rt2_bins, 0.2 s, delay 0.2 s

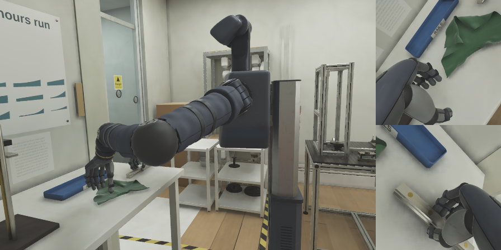R 588 -151 22, 0 0 -100, 100 6 0, 27, tips 16 25 124, 22 69 125, 4 66 125, -12 64 121, -28 65 109. L 503 262 94, -5 3 -100, -86 51 6, 53, tips 15 -13 125, 21 -81 125, 4 -81 125, -13 -81 122, -28 -84 109. Base. Camera 1 976 421, 26 -95 -14, -97 -26 -4

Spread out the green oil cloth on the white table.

0 126 131 145 128 128 126 114 128 128 128 128 128 128 128 128 128 128 131 128 128 129 128 134 121 124 127 126 119 112 128 128 128 128 128 128 128 128 128 128 128 128 128 128 128 128 128 128
